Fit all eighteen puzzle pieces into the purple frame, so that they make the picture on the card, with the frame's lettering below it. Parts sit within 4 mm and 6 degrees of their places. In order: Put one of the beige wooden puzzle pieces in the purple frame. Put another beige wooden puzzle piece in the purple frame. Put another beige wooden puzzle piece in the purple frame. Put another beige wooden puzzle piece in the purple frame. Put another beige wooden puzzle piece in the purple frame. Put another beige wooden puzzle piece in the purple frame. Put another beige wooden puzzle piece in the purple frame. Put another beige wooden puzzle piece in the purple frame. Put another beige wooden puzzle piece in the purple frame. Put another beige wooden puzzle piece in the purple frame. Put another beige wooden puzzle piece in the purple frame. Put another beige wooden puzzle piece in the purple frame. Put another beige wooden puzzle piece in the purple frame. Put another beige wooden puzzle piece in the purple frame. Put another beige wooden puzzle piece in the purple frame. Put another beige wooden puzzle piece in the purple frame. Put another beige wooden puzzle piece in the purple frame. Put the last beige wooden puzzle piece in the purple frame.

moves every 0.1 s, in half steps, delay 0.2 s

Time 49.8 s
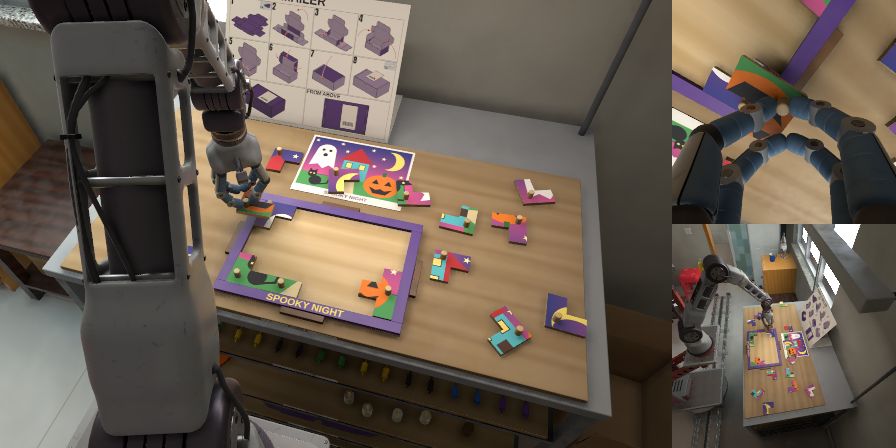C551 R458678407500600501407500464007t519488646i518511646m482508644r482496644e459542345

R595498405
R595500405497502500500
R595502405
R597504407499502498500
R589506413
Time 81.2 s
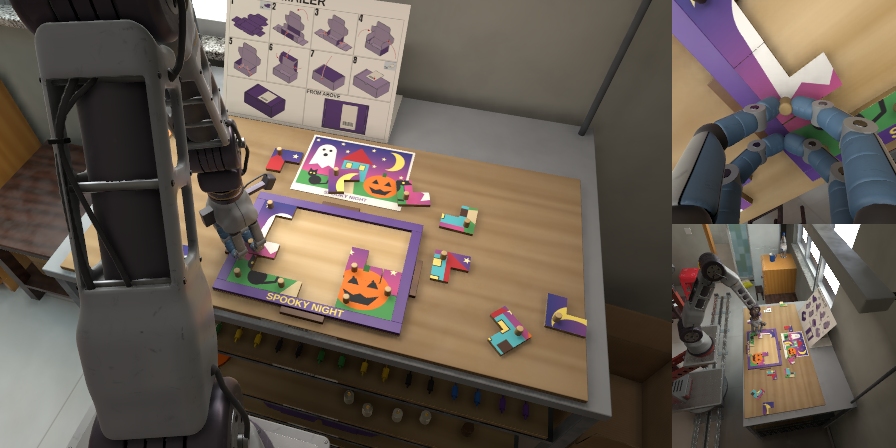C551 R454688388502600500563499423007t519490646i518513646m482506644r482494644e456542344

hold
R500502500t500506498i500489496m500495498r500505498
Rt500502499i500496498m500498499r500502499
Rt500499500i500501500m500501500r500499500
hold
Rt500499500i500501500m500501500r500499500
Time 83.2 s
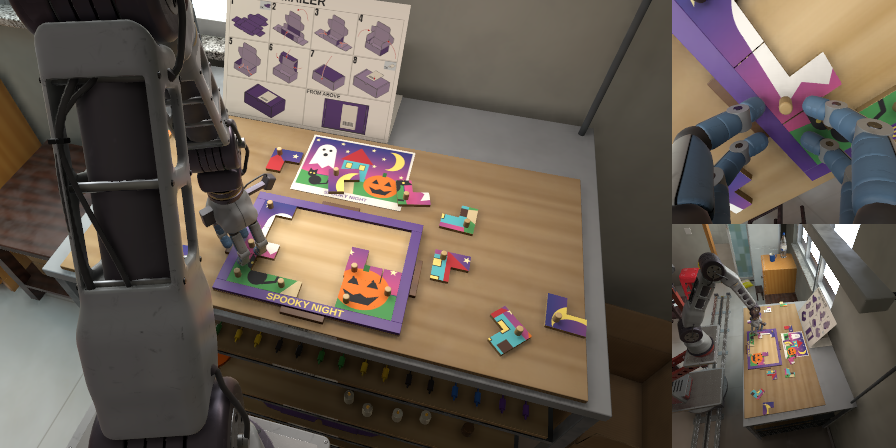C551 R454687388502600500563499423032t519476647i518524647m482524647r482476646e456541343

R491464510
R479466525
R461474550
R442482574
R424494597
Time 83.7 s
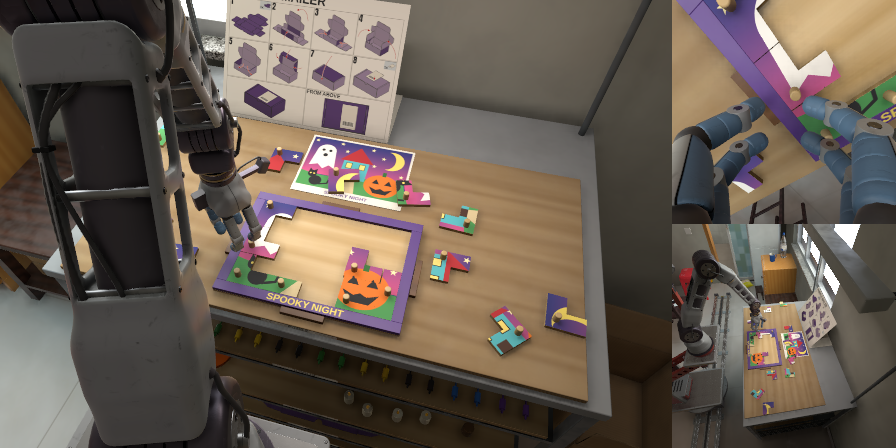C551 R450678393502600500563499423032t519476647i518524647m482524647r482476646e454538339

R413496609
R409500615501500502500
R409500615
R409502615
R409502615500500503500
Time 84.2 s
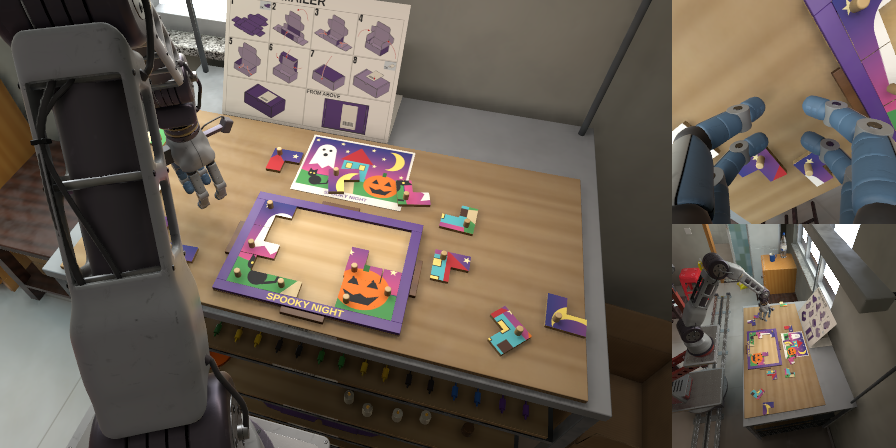C551 R429677419502600500563499423032t519476647i518524647m482524647r482476646e444550353

R409500615
R409500615
R410504614
R413508611
R423510598503500503500
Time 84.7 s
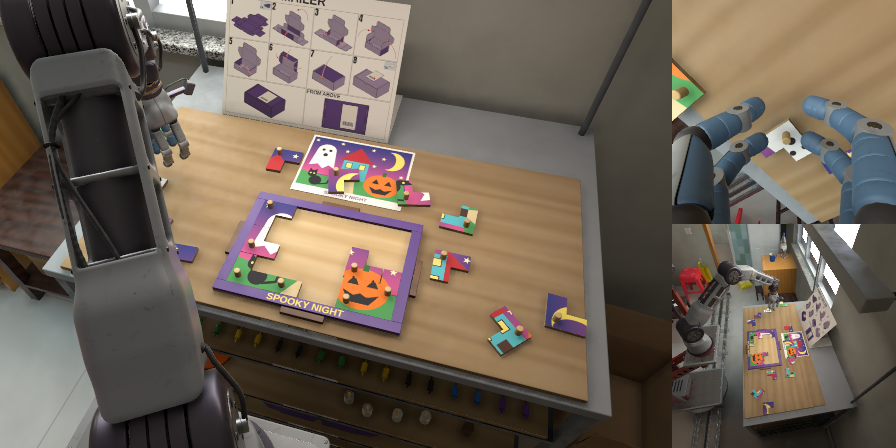C551 R406678447501600499563499423032t519476647i518524647m482524647r482476646e432571368

R437512581
R456516557
R473520536
R487512519
hold
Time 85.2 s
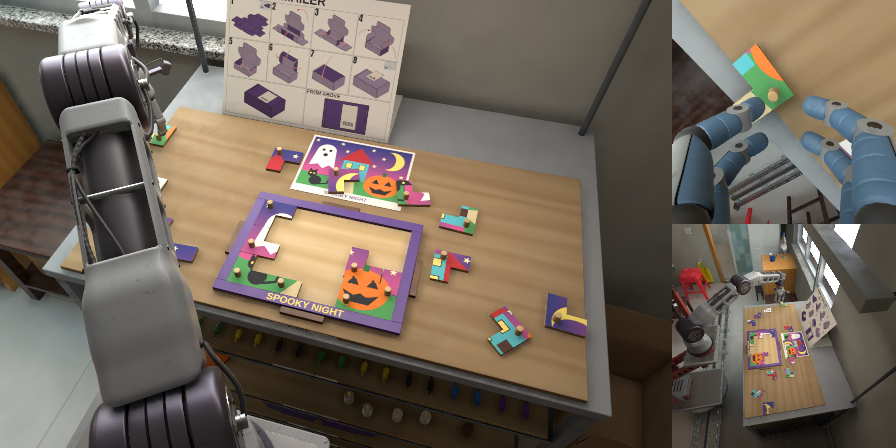C551 R392682465500600500563500423032t519476647i518524647m482524647r482476646e424598379

hold
hold
R500500500
R500506500t500503500i500497500m500497500r500503500
R499516498t500505500i500495500m500495500r500505500
R499526498t500505500i500495500
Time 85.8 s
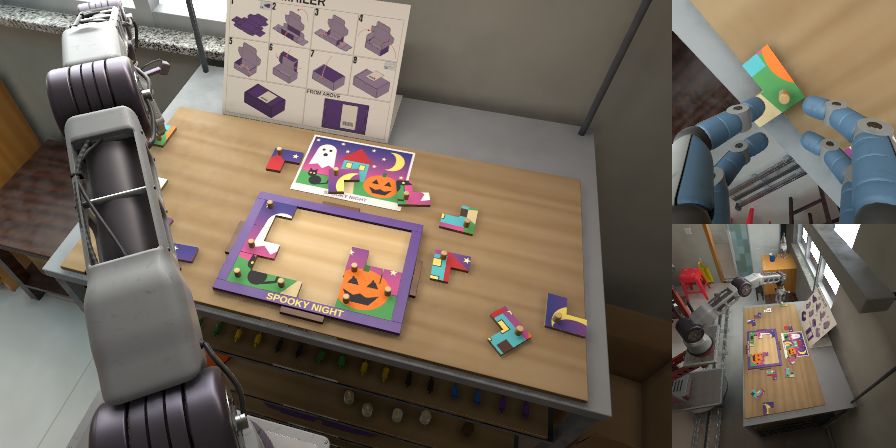C551 R392682466500600500563500423032t519476647i518524647m482524647r482476646e424600379

R499530498t500505500i500495500m500495500r500505500
R500526500t500505500i500495500m500495500r500505500
R500518500t500505500i500495500m500495500r500505500
R500510500t500505500i500495500m500495500r500505500
Rt500505500i500495500m500495500r500505500
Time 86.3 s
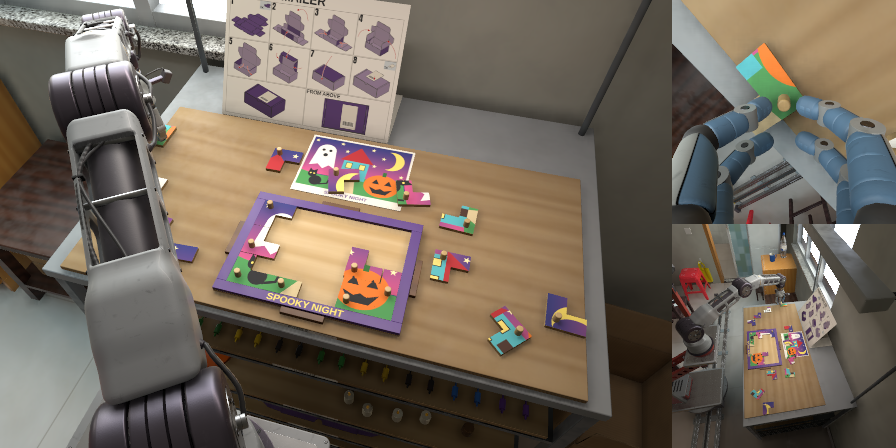C551 R391688466500600500563500423017t519484647i518517647m482517647r482483646e424603380

Ri500495500m500495500r500505500
Rt500503498i500495498m500496498r500504498
Rt500506497i500490496m500492497r500508497
Rt500509496i500487494m500489495r500511495
Rt500509496m500491496r500509496
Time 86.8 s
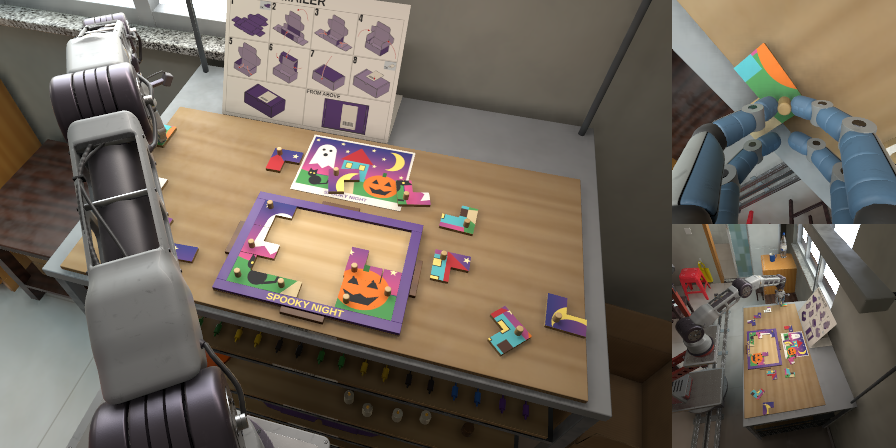C551 R391689466500600500563500423008t519488647i518513647m482510646r482490646e424603380

Rt500510497i500487495m500492497r500507497
Rt500509496m500493497
R500498500
R500488500
R500474500
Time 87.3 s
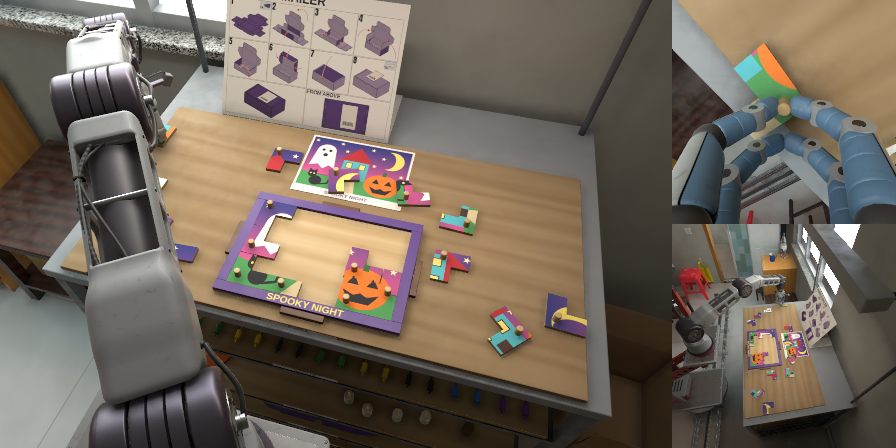C551 R391689466500600500563500423007t519490646i518512646m482506644r482494644e424603380

R500460500
R502456499
R509460490
R520470478
R542478457
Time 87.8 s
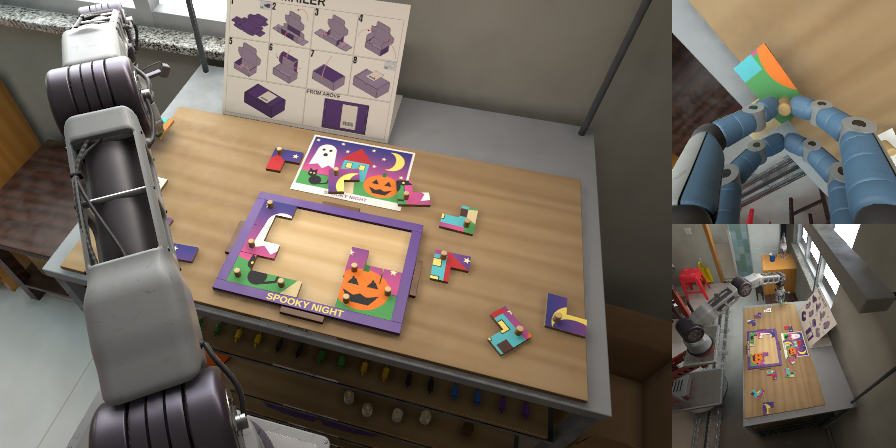C551 R392681465500600500563500423007t519490646i518512646m482506644r482494644e425597379

R563486435
R583490412
R592496398
R599500391
R601500390
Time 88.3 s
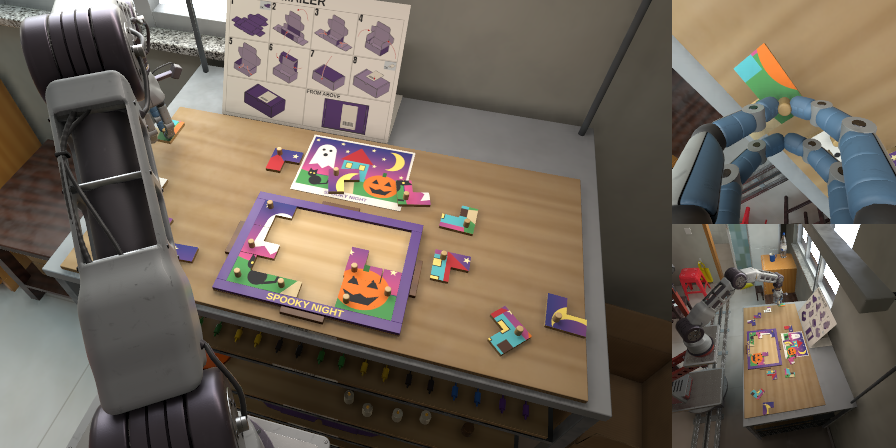C551 R406677451500600501563501423007t519490646i518512646m482506644r482494644e433570368

R604500390
R601500390
R599502391499498498500
R599502391
R602500391
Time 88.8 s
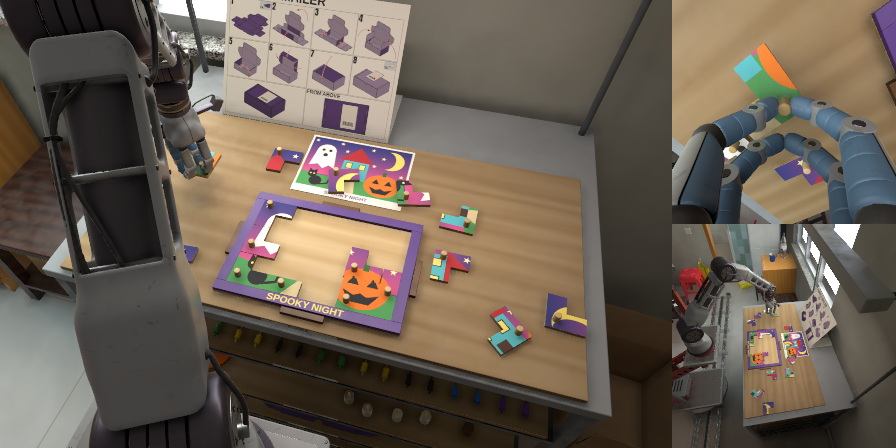C551 R431677424499600501563501423006t519490646i518512646m482506644r482494644e447550353

R602500391
R601500393
R599500394
R599498394
R601500393497498500500
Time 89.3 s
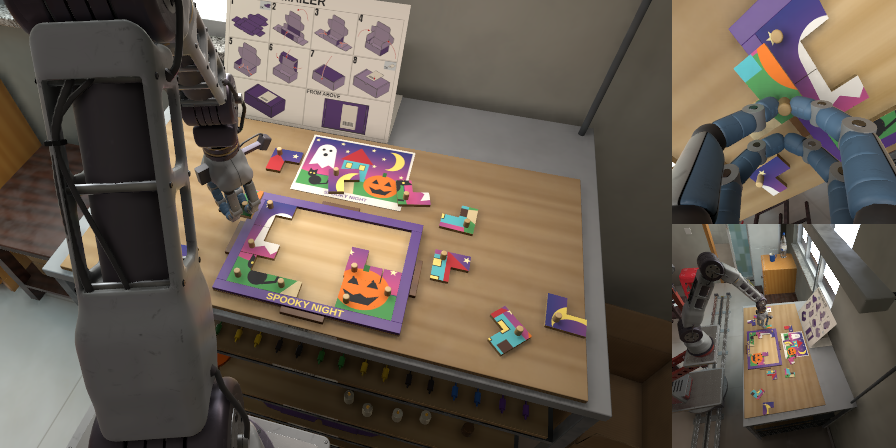C551 R456677397500600501564501423006t519490646i518512646m482506644r482494644e459538339

R601502393
R599506394
R585508408
R569512427
R547516450
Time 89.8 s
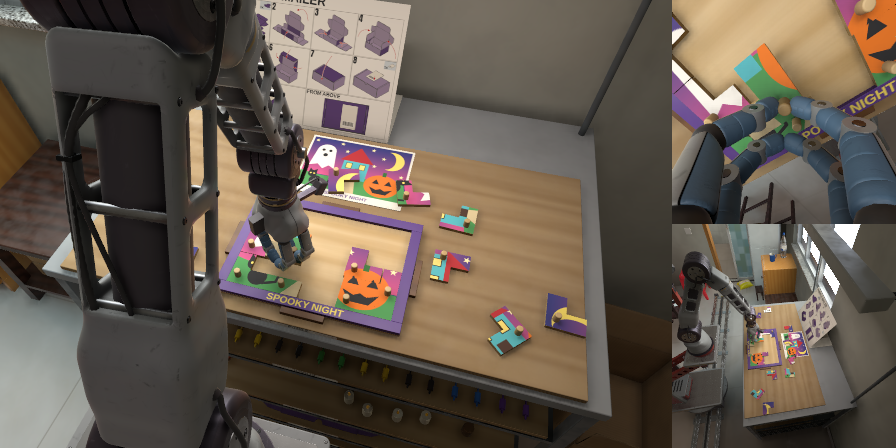C551 R481678370499600500565501424006t519490646i518512646m482506644r482494644e472532326

R531516469
R516512484
hold
hold
hold
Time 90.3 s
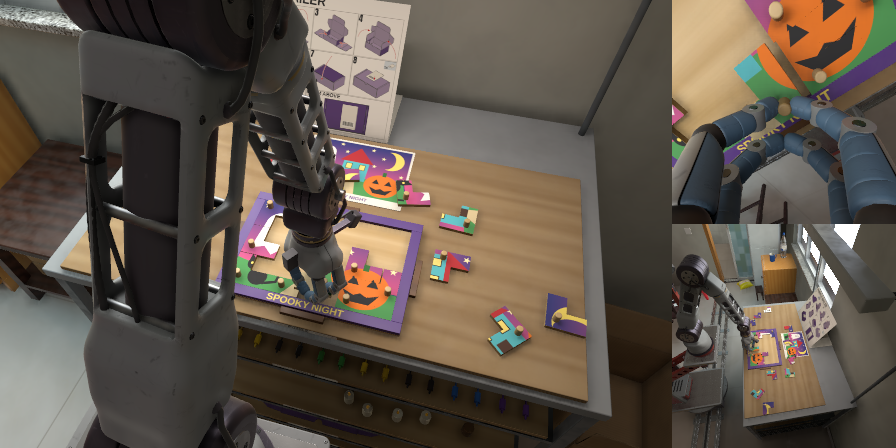C551 R490681361499600500564500424006t519490646i518512646m482506644r482494644e476532325

R503510500503500503500
R507518499505500506500
R509522498
R506518498
R502516499
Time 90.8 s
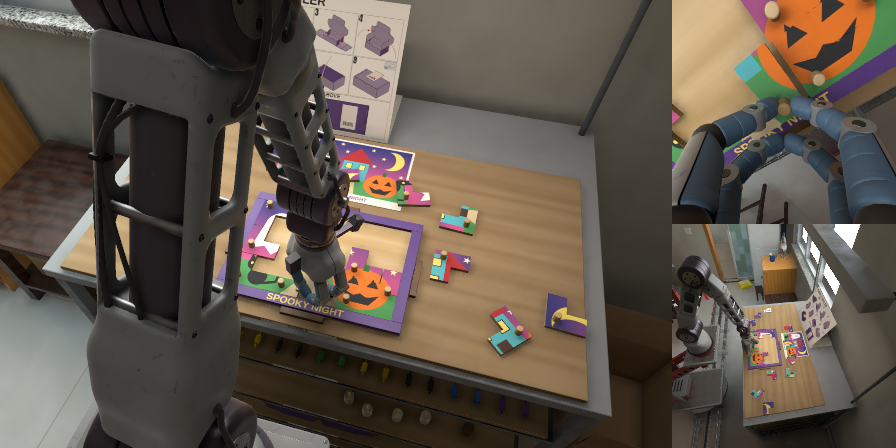C551 R491684361497600502565504424006t519490646i518512646m482506644r482494644e479534327

R500512500501500502500
R502508499
R504504499500500500500t500508497i500486494
R502506499498500494500
R498510501497500490500
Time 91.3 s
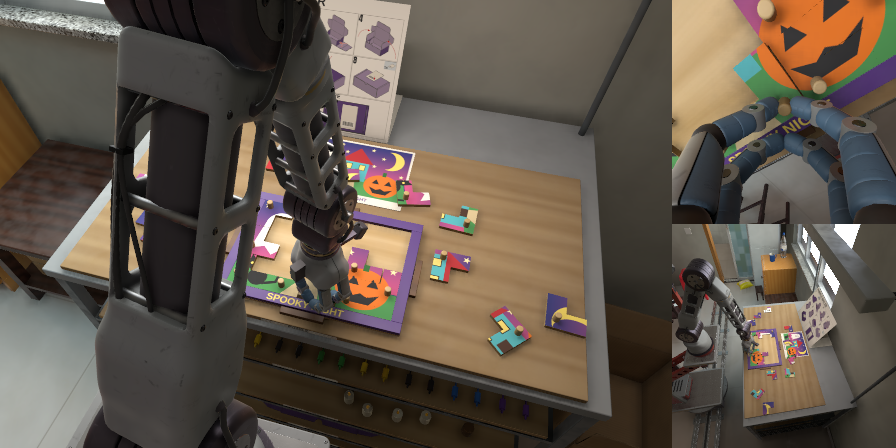C551 R492687361496600503564505424006t519490646i518512646m482506644r482494644e481535329

R497508500498500491500
R497502497
hold
R497504500
hold
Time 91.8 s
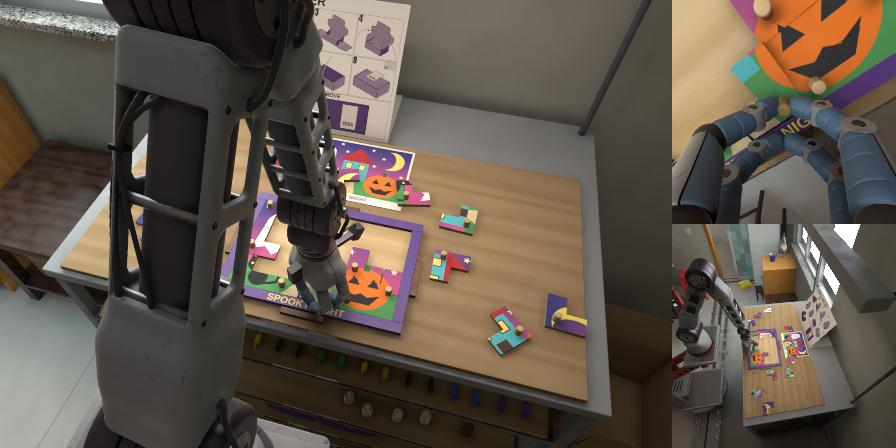C551 R491688360501600501565500424006t519489646i518512646m482506644r482494644e479536331

hold
R500502500
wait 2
R498500504
R498498507
hold
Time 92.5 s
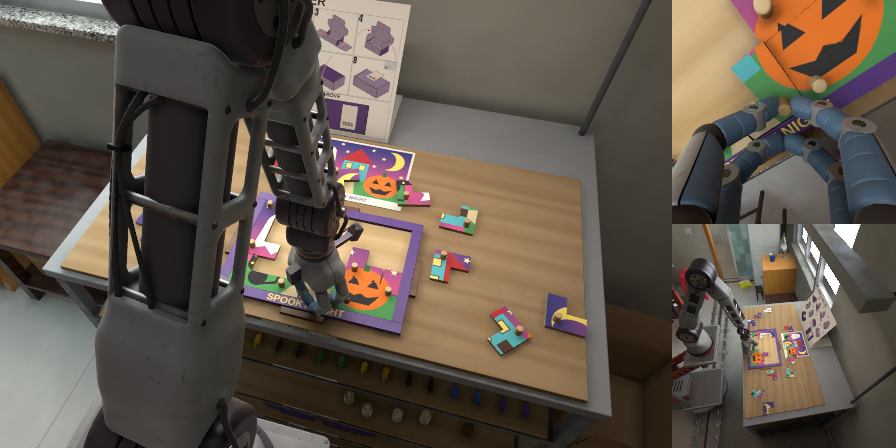C551 R491688360501600501565500424006t519490646i518512646m482506644r482494644e479536331

R498502501
R500504497
R503504495
R503502495
hold
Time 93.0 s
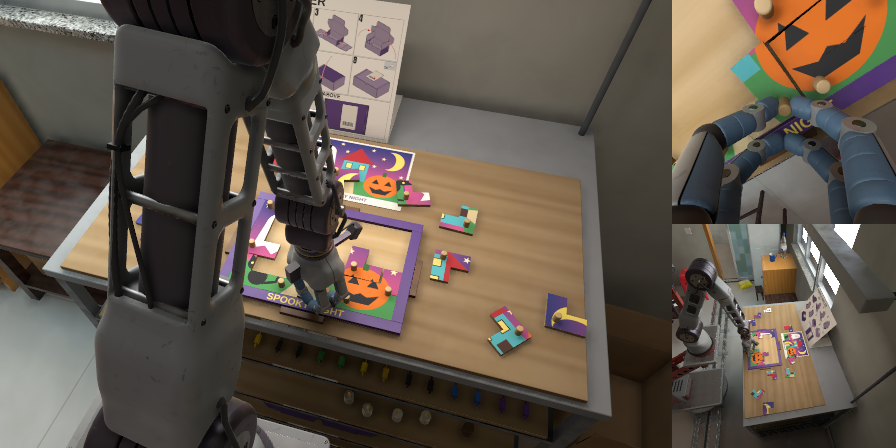C551 R491688361501600501565500424006t519489646i518512646m482506644r482494644e479536331

hold
hold
hold
Rt500504498i500493497m500496498r500504498
Rt500499500i500499500m500499500r500501500
Ri500501500m500501500r500499500
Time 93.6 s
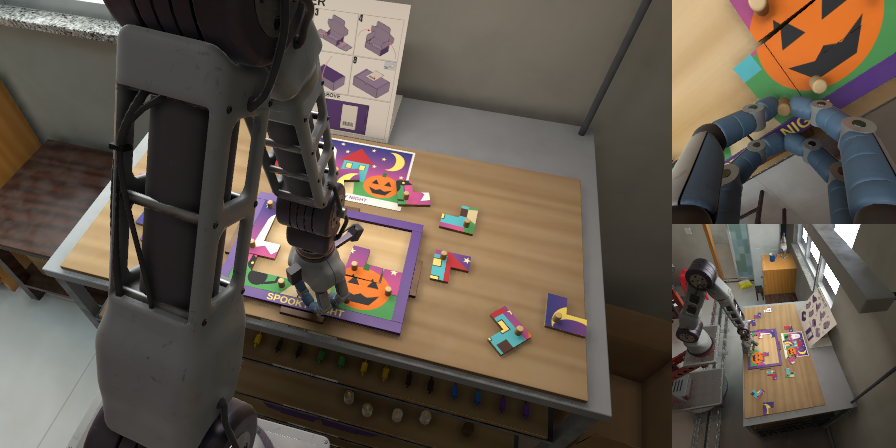C551 R491688360501600501565500424007t519489646i518512646m482506644r482494644e479536332

hold
Rt500499500i500501500m500501500r500499500
Ri500501500m500501500r500499500
Rt500495500i500505500m500505500r500495500
Rt500492500i500508500m500511501r500489501
Rt500490500i500510500m500514502r500486502
Ri500507500m500512502
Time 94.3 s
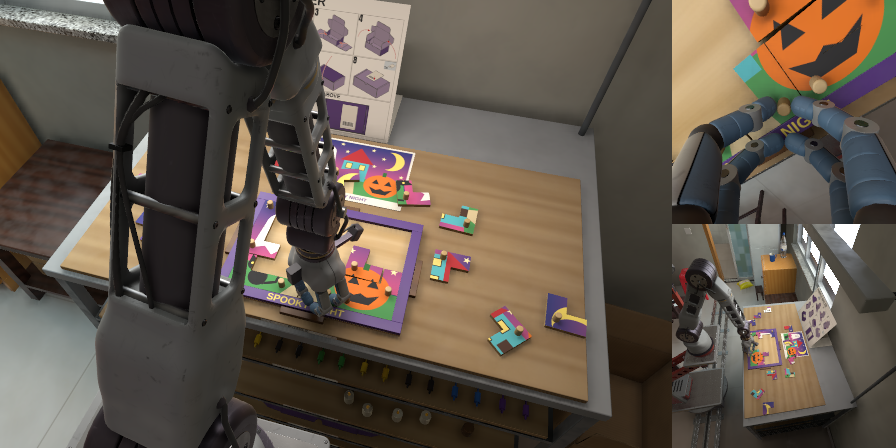C551 R491688360501600501565500424015t519485647i518516647m482510645r482490644e479536332

Ri500503500r500493501
Ri500501500
Rr500498500
Rm500501500
R500496500
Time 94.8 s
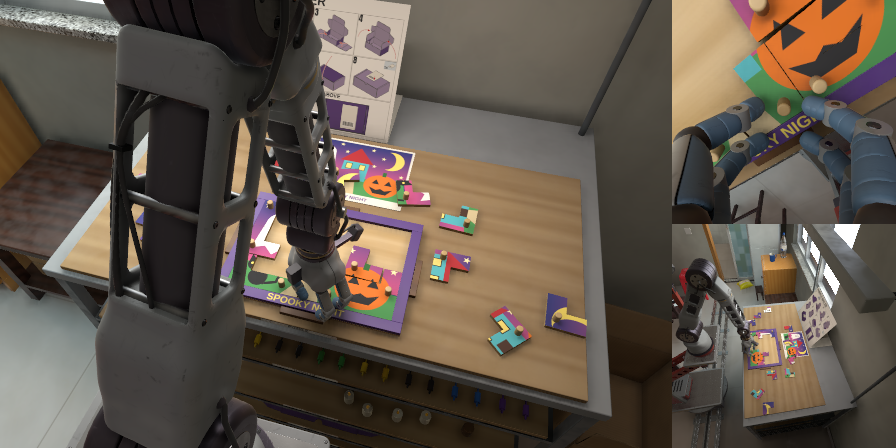C551 R491688360501600501565500424031t519476647i518524647m482523647r482477646e479536332

R500488500
R500476500
R500468500
R505464506500494500500
R514464517500484500500
R531470537500464500500
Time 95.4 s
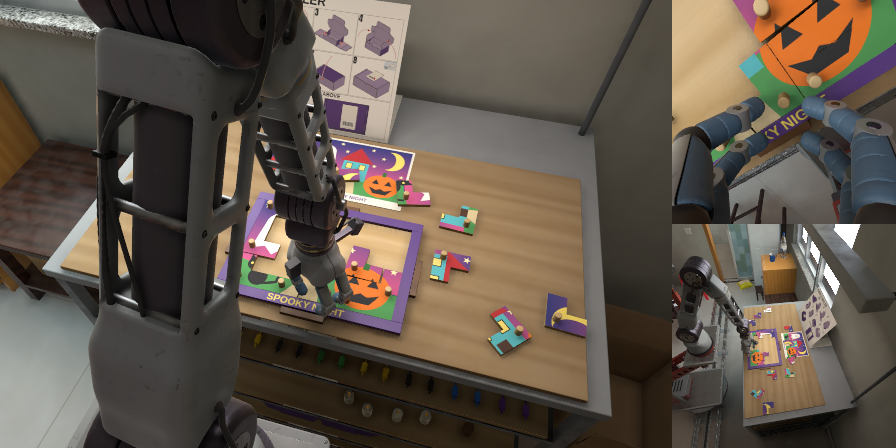C551 R492682360501600501565500424031t519476647i518524647m482524647r482477646e477533326

R553480560500438500500
R574490586497414500500
R590496605497398500500
R597498617500388500500
R602500623500384500500
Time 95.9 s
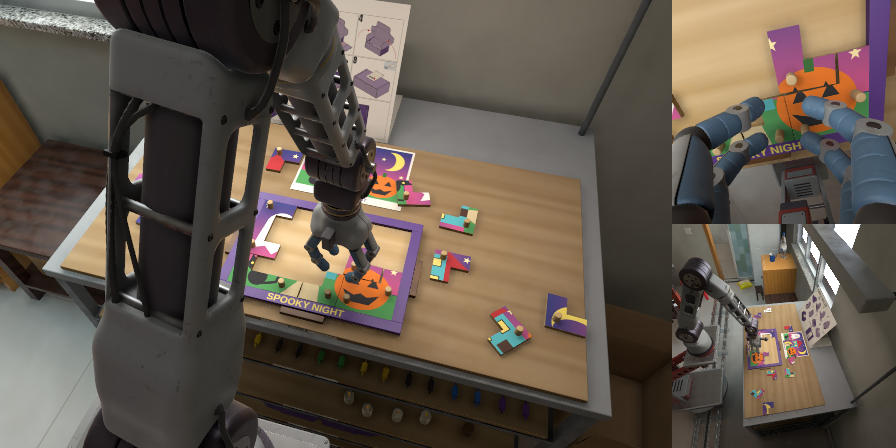C551 R505678377500600500596500471031t519476647i518524647m482524647r482477646e483536330

R601502627500382500500
R600508630499382498500
R590510620500394497500
R574514605502410499500
R552516579502434499500
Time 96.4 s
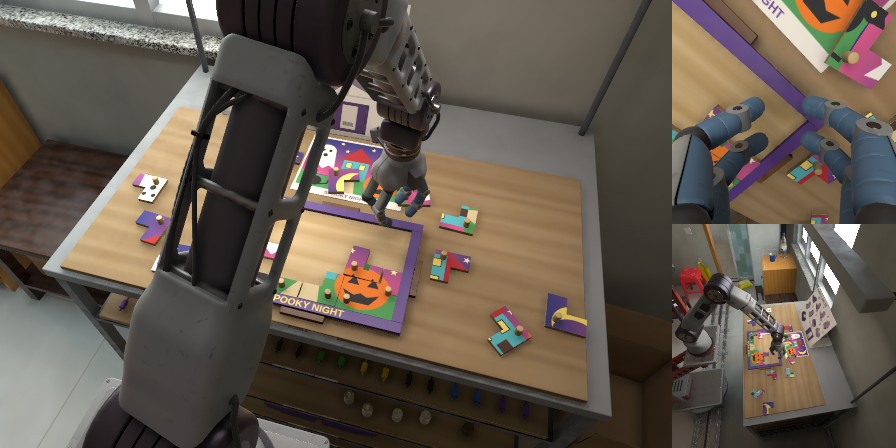C551 R530679408499600499577501564031t519476647i518524647m482524647r482477646e496552347

R535522551502456499500
R519518529502476499500
R507510512502490499500
hold
hold
